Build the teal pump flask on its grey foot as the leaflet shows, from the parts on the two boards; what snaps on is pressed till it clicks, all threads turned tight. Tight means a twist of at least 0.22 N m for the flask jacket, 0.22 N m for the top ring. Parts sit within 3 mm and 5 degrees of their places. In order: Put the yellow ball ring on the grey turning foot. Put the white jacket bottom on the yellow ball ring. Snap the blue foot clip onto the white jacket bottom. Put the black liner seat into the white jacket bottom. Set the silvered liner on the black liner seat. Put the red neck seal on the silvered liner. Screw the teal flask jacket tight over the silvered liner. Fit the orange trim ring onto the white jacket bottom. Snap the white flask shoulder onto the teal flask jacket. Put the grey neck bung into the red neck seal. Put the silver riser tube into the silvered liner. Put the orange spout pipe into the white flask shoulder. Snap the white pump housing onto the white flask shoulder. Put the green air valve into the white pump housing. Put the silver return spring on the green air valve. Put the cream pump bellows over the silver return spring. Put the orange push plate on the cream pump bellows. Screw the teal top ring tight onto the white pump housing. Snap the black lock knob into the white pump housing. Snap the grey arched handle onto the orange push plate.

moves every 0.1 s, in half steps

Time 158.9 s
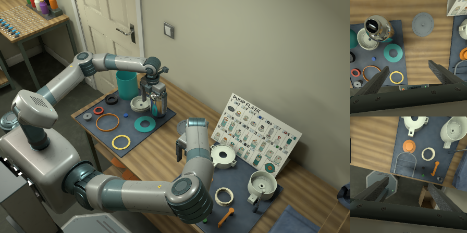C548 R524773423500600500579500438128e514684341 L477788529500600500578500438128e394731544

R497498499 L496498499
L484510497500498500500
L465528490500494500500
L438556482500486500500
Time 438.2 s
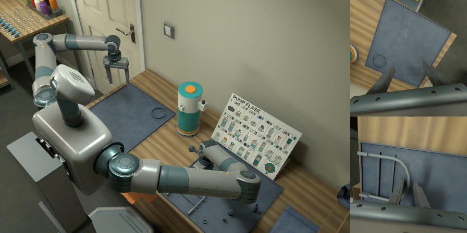C548 R538847449490599489568514572030e567742383 L425789575501600500401501514090e339722570

R499500498500500500470
hold
R499498498
hold
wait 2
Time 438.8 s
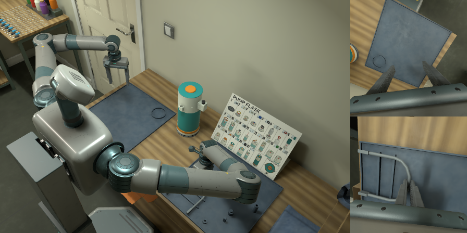C548 R538847449490599489568515572010e567742383 L425789575501600500401501514090e339722570

R500474500
R499444503503498501500
R498404515509494501500
R498374528517488501500
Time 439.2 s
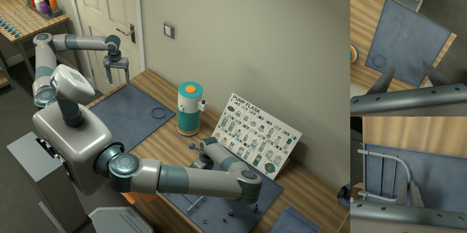C548 R538840450490599491567513573010e568738381 L425789575501600500401501514090e339722570

R500354546525480501500e504432465
R499344559532476503500e501432468
R501340571539472503500e500438466
R500340580543468503500e496444468
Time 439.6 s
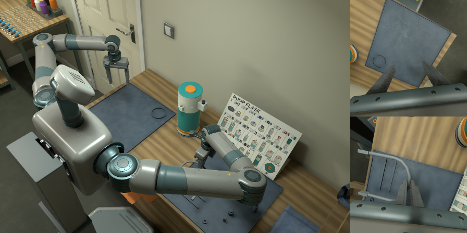C548 R538819457490599503559503581010e568728375 L425789575501600500401501514090e339722570

R499340586547466504500
R499342590549464504500
R497344593551462503500
R497344597554462504500
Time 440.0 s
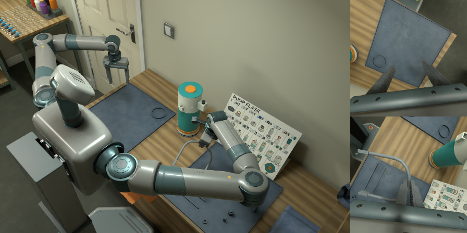C548 R538791473484594529540479589010e567721371 L425789575501600500401501514090e339722570

R496344602558460503500e498482494
R497344604560458504500e499484504
R497346606562456504500
R496346608564456503500
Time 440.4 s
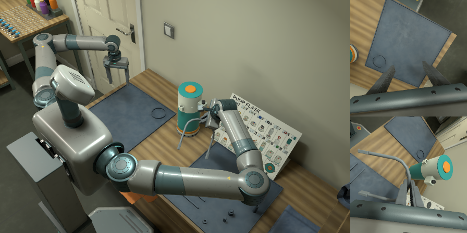C548 R537766490472581552520452585010e567718371 L425789575501600500401501514090e339722570

R493350613566454505500
R494352617570452503500
R493360619573450505500e508550586
R493370619575448506500e504560608
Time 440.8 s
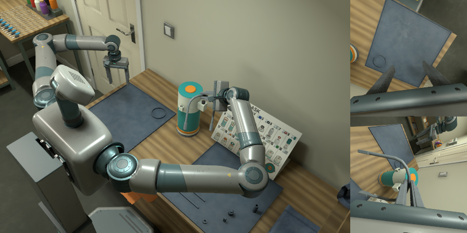C548 R536742509454557568501424565010e568722380 L425789575501600500401501514090e339722570

R493390619575448506500e497578631
R492418616575450506500
R492470601566454505500e472620651
R492522582556462506500e458636643
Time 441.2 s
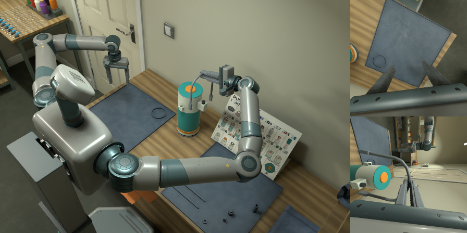C548 R536727528433528568489405529010e567735402 L425789575501600500401501514090e339722570

R494566554539474505500e454636607
R495586531524484503500e455620571
R497568511e466584540
Re480546523
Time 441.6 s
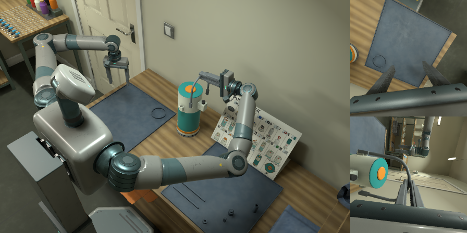C548 R535739535424515563489401510010e561755415 L425789575501600500401501514090e339722570

R499514498502500499500
hold
hold
hold
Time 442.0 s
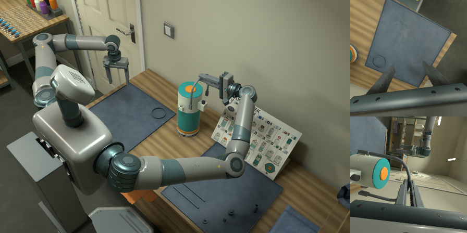C548 R535740535424515564489401509010e560757416 L424789575501600500401501514090e339722570

R485500507502500499500
R472500517505498496500
R462500525507498496500
R458500528e489504526
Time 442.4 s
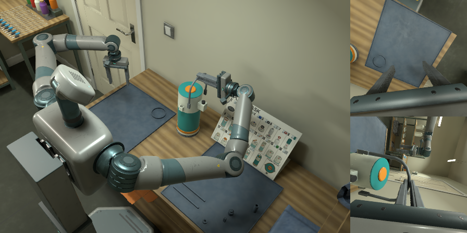C548 R532741538424515563487401507010e559758418 L425789575501600500401501514090e339722570

R460500527e491502526
R462500526502500499500e491500526
R465502523
R469508520
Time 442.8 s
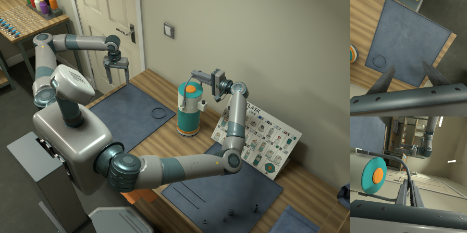C548 R526741543424514563487401506010e557759421 L424789575501600500401501514090e339722570

R477516513
R487522506
R496522501
R501520497
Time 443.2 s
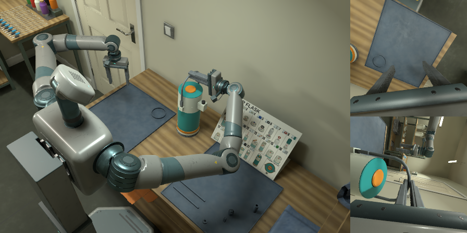C548 R523745545424514563487401506010e556761423 L424789575501600500401501514090e339722570

R501516496
R501516496
hold
R499506496
